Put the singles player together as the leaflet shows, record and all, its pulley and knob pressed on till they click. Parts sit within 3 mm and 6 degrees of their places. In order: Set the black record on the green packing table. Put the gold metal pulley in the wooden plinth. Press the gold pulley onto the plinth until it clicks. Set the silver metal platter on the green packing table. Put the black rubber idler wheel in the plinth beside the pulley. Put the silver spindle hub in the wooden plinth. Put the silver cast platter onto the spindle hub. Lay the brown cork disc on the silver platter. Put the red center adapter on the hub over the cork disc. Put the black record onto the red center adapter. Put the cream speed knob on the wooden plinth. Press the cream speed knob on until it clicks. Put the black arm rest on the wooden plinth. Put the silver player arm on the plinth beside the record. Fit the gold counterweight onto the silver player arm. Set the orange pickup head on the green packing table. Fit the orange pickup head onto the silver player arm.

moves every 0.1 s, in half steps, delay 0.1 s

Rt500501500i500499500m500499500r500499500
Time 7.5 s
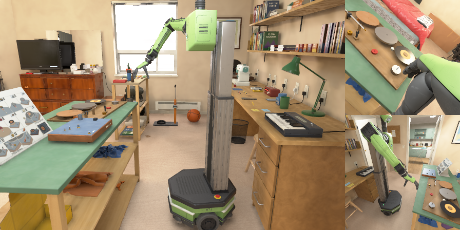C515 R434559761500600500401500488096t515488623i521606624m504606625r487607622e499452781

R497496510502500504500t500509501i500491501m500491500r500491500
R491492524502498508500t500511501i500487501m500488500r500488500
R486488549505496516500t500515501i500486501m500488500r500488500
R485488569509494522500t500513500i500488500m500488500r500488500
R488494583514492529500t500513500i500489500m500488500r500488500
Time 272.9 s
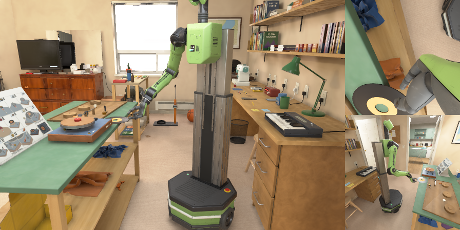C515 R425612654419521445517598512010t515529624i515565625m507543574r490540566e499545726

R491512486500504500500
R489508489500504500500
R487504487500504500500
R487500489500504500500
R489500489500504500500
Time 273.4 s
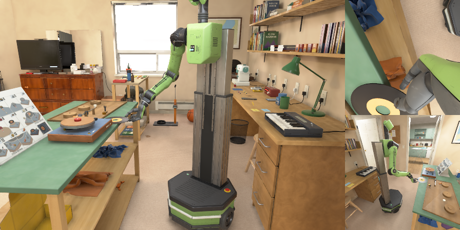C515 R422615650417520448517598511010t515529624i515565625m507543574r490540566e499549720

hold
R498500498
hold
Rt501505500i501495500
hold
Rt500505500i500495500
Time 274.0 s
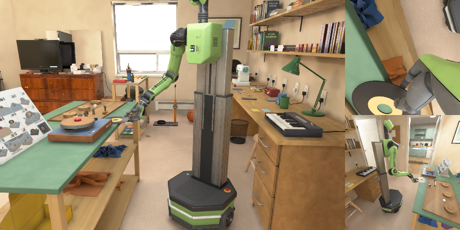C515 R420615649416521450518598510009t515529624i515564626m507543574r490540566e499550718

Rt500504500i500495500
Rt500504500i501495500
Rt500504500i501494500
Rt500504500i501494500
Rt500504500
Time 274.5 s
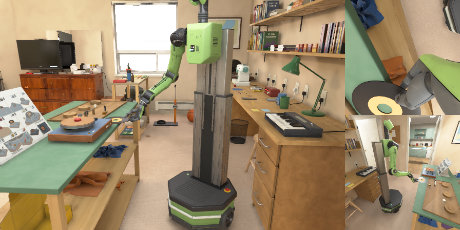C515 R420615649416521450518598510000t515537624i516556626m507543574r490540566e499550718

Rt500504500i500496499
Rt500501500i500496499
Rt500505498i501492498m500500499r500500499
Rt501510496i502488496m500500497r500500497
Rt501512495i502487495
R500498502500498502500t501512496m500500497r500500497
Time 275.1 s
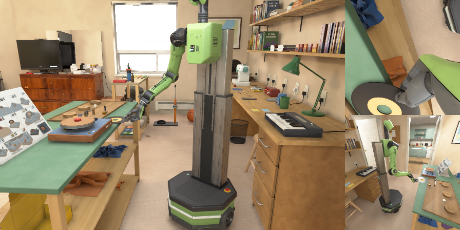C515 R420615649416521450518598510000t515539624i517552626m507543573r490540565e499550718

R496494504498494504500m500500497r500500497
R494488508494488508500m500500497
R493486512493482510500m500500497r500500497
R493484514491478512500
R489484515489478513500m500500497r500501497
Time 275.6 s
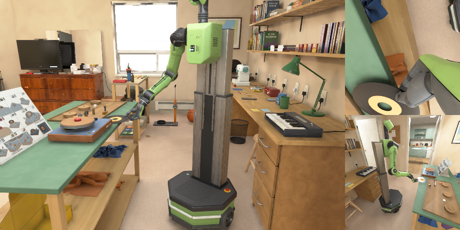C515 R419613650419515443512599508000t515539624i517551625m507543568r490540560e497547722

R489484515489478513500
R489484513491480512500m500500497r500501498
R489482513491480510500
R487478513489478511500i502489496m500501498r500501499
R487470513489478511500
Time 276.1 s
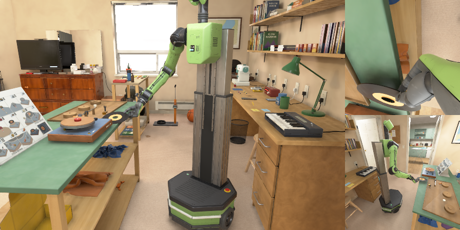C515 R417608653431500428500600500000t515539624i517551625m507543565r490542557e492540729

R483462513492478506500
R484460509496480504500
R486462503498484502500
R487468489
R484474471500504502500
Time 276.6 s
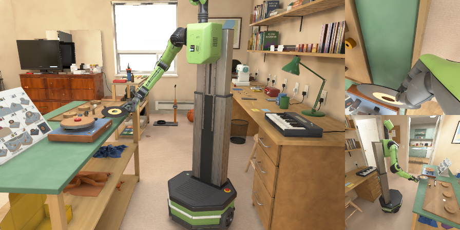C515 R414599656445493416496600494000t515539624i517551625m507544563r490542556e482530734

R482474457502512502500
R481470447500518502500
R481466443500520502500
R483462443500522500500
R485458447500522500500t502513495m500501499r500501499
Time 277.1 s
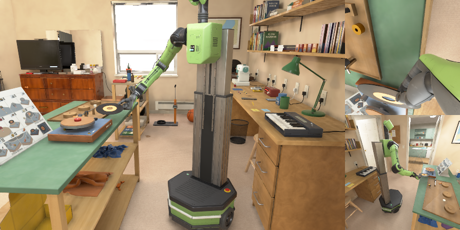C515 R409591645438493422494600495000t515539624i517551625m507544563r490542556e480532731

R488454453498520500500
R490456458498516500500
R494462466498514500500
R497470476500512500500
R497478484500508500500
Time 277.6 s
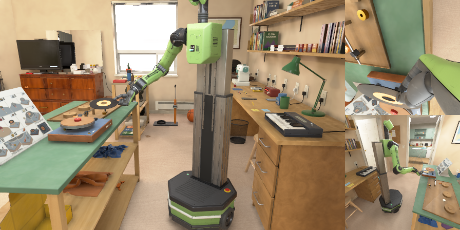C515 R406581634426493434494600495000t515539624i517551625m507545563r490543556e480539724

R497486490498506500500
hold
R500500498500500500500
R500500500
hold
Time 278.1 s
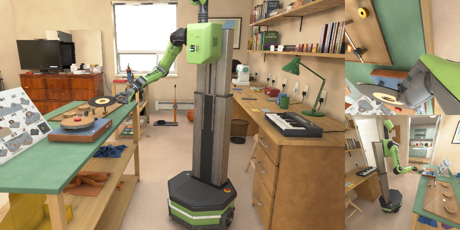C515 R405578632423493437495600495000t515539624i517551625m507545563r490543556e480541722

R492498494500504500500
R479498487498508500500
R463496474498514500500
R450492459496520498500
R443488437494524496500
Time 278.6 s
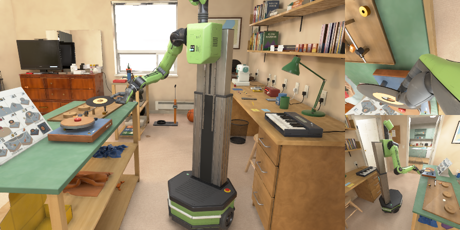C515 R401577630419492441494600495000t515539624i517551625m507545563r490543556e480545717

R444486419494522492500
R451488406493516490500
R463490400493510490500
R475492395493502490500
R485492393496496492500
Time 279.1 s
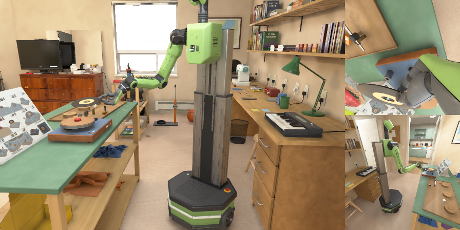C515 R387574610411495455499599490000t515539624i517551625m507545563r490543556e478558686

R491492396496492494500
R497492402496492496500
R502496414496492496500t503513495i501490496
R504502426498492498500
R505512444498492498500
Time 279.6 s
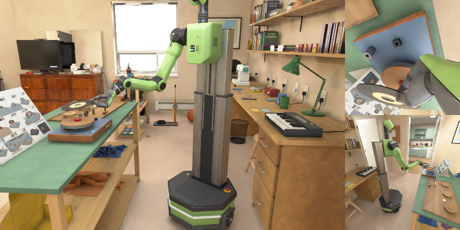C515 R385573584413498451505599486000t515539624i517551625m507545563r490543556e476558660

R504524462
R503534480500496500500
R504542492
R504540498500498500500
R504530500
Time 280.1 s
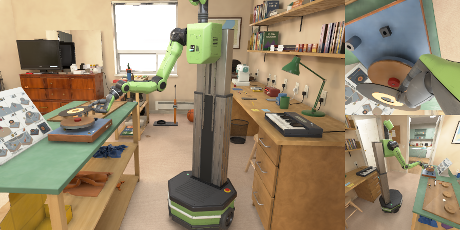C515 R385579575416498447507599486000t515539624i517551625m507545563r490543556e476556653

R502518500
hold
hold
hold
R502498502504500498500
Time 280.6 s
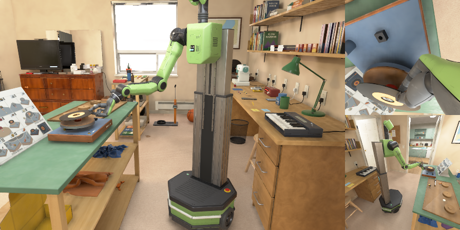C515 R386584575416498446507599486000t515539624i517551625m507545563r490543556e477557652

R502498502508498498500
R500502500508498498500
R500508500506500496500
R500510500504502494500
R500508500506502494500
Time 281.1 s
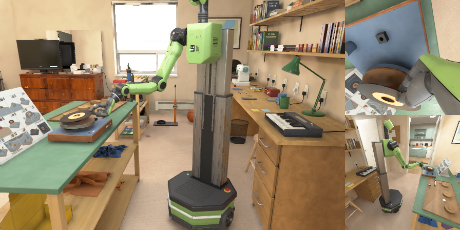C515 R386585575416503446509599491000t515539624i517551625m507545563r490543556e476556652

R502506498511502489500
R502504496515502485500
R502504496519502481500
R500506496523502479500
R500504496523500479500
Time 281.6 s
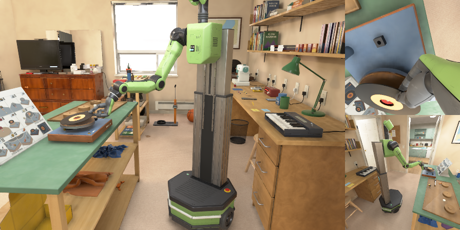C515 R386587574416518448520598501000t515539624i517551625m507545563r490543556e474554647

R500504496521500481500
R502504498517500485500
R502502498513500487500
R502502500510500492500
R502500500506500494500
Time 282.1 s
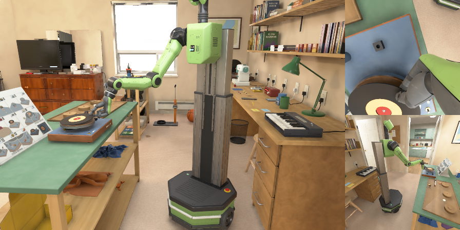C515 R387589574421539453535592517000t516540624i516552626m507545563r490543556e469548639

R504500502504500496500
R504500504
R506500504
R506500504
hold
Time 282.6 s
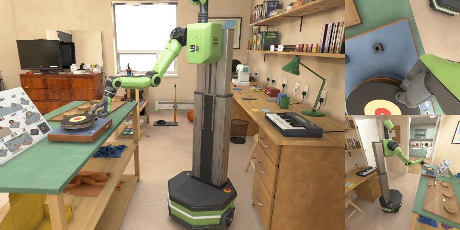C515 R387589574422543454537591520000t516540624i516552626m507545563r490543556e468547639

hold
hold
Rt501506498i501494498
Rt499500500i500499500
Rt500499500i500501500
Rt500497500i500502500
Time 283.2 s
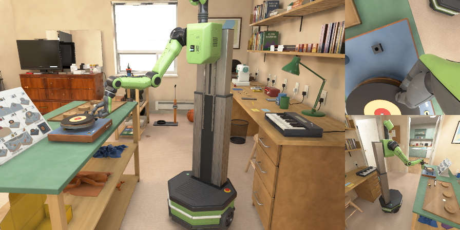C515 R388589574422543454538590520000t515539624i516554626m507545563r490543556e468547639

Rt500497500i499504500
Ri499508501
Rt501499499i499509500
Ri499508500
Rt500502500i500502499
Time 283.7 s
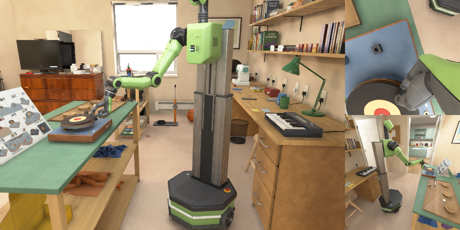C515 R388589575422543454538590520001t516535624i516557627m507545563r490543556e468547639

Ri500501499
R504500502
R510500507
R517500511
R521498513
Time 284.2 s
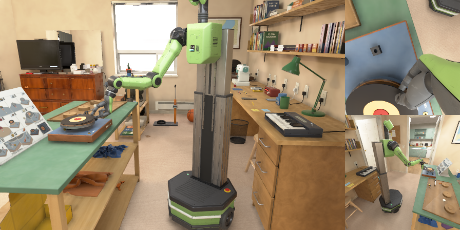C515 R389589576422543454538590520000t516537624i516558625m507545563r490543556e469548640

R523490513i500499501
R525484515500498500500t500499500i500501501m500500502r500499502
R523480513t500498500m500497504r500499505
R519482511m500499505r500499506
R512488507m500498505r500499505
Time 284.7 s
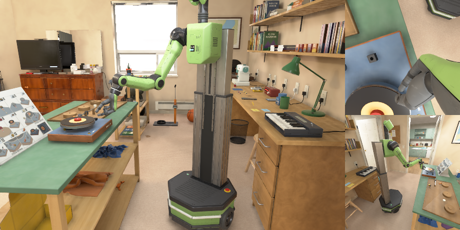C515 R395586579422543454537590521001t515536624i516559626m507543565r490542559e473552644

R504494504m499500507r500499505
Rt500499500r500498504
Rm500501504r500499503
hold
R500490500m500500501r500500501
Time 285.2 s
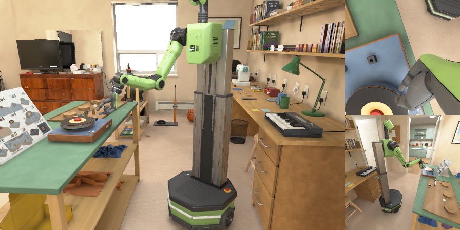C515 R396585580422543454537590521002t515534624i516559626m506543573r490540565e474553645

R500476500
R498468504498504500500
R495470510498510498500
R487480523496520498500t500492500i499508499
R480492535494530496500t500487500i499513499
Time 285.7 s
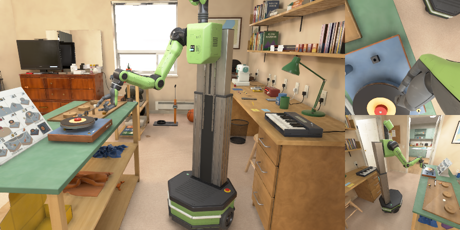C515 R396579581420542457539591518002t515534624i516560626m506543574r490540566e473553645

R477506551490540497500
R471514564488550497500
R470518572486556497500
R468518574484558497500
R470520576484558499500
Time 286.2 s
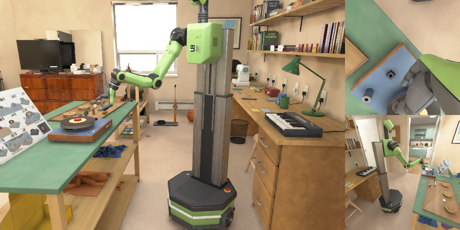C515 R388581597410543488544589490021t515521624i515572625m506543574r490540566e469552651

R472518576482558499500
R474516575482558501500
R474514573480558503500
R476512571480556505500
R478510571480556505500
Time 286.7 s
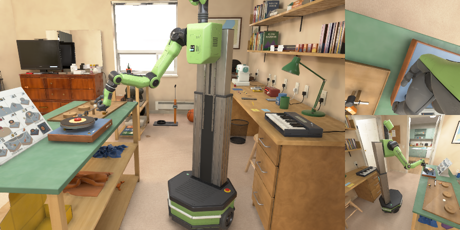C515 R381586618414543528529585456022t515521624i515572625m506543574r490540566e465552661

R480510571478556505500
R479508569478556507500
R479506569476556509500
R479504567477556511500
R479504565477554511500
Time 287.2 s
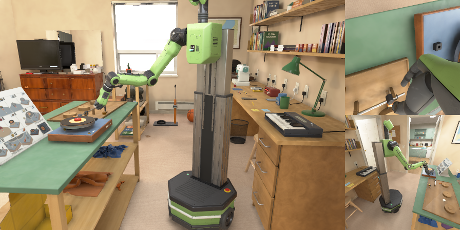C515 R376588638433547558495574433022t515521624i515572625m506543574r490540566e461549671

R479502563475554513500
R479498563475554515500
R481498563475552517500
R479496561473552517500
R479494559473552519500
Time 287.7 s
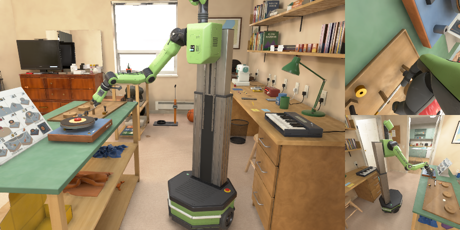C515 R372589655459555573453555431022t515521624i515572625m506543574r490540566e457546681

R477490557473550519500
R477488557473548521500
R475486555471548523500
R475484553471546523500
R476482549471544523500
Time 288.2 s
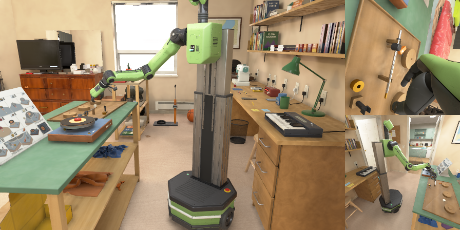C515 R366586669480568570418527450022t515521624i515572625m506543574r490540566e454541690

R476482543473538523500
R480484537477532519500
R484486531483526517500
R487486523487520513500
R491490516490514508500
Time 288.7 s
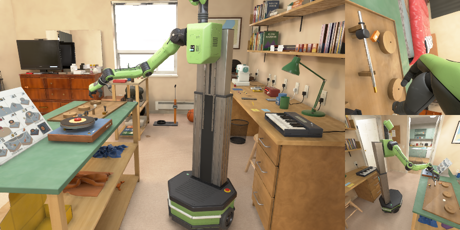C515 R361583679487579560403503474022t515521624i515572625m506543574r490540566e452536696

R495494510494508506500
hold
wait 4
R502500500
hold
hold
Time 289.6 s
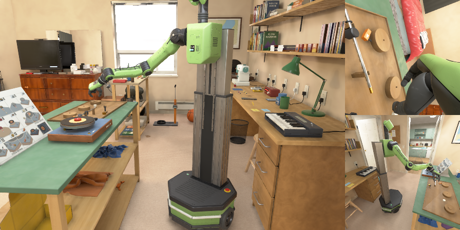C515 R360582681487580558402499479022t515521624i515572625m506543574r490540566e452535698

hold
B503500497
B512500487
R500500498 B525499473
R498502498 B539499459
R496504498 B550498449
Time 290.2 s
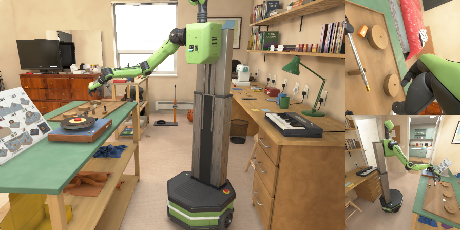C515 R358582685489581558401499483022t515521624i515572625m506543574r490540566e450535698

B558497440
R498502502 B563496433
B565496432
B564496433
B560496437
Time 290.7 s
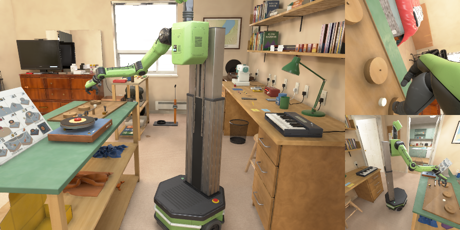C515 R347582706502580560400499505022t515521624i515572625m506543574r490540566e440535700

B553497445
B542498457
R504498500 B530499470
R504496500 B516499483
R504496498
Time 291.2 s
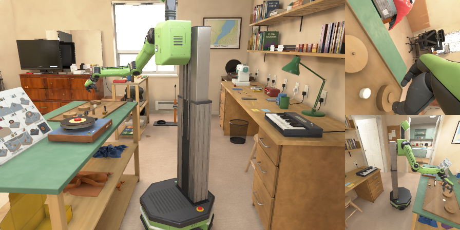C515 R341583726513580558403499523022t515521624i515572625m506543574r490540566e432535703

R502496498
hold
hold
hold
hold
